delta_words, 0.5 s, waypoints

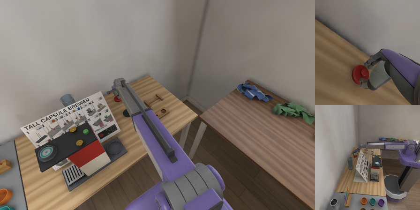R -318 851 844, 0 100 0, -54 0 84, 38, tips 15 19 122, 24 73 123, 7 73 123, -9 32 78, -18 32 70. Base. Camera 894, 0 75 66, 100 0 0

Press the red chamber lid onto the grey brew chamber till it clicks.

R down 10 close 27t500515500i499486499m500485500r500500499l500500500 B500500500
